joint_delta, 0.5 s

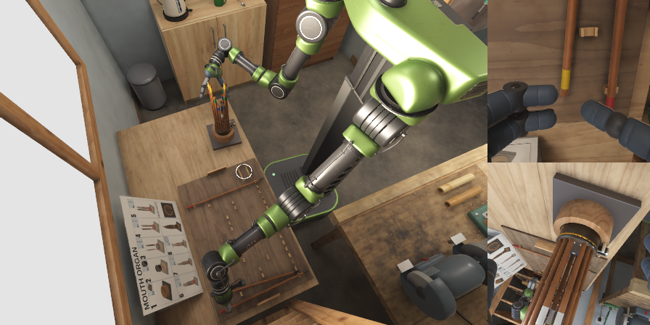R joints 49 7 101 73 -95 144, 464 -377 937, 18 66 -73, -90 -19 -39, 126, tips 0 -75 146, 12 74 147, -12 74 147. L joints 20 36 52 -44 -75 -103, 638 512 820, 0 9 -100, 0 100 9, 18, tips 0 18 130, 12 -17 130, -12 -17 131. Torso joints 626. Base. Camera 559 502 1911, -12 -43 -90, -96 28 0

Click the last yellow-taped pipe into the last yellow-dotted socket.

Rt500501500i500500500m500500500 L501521403486557557500t500500499i500500500m500499500 B500500500
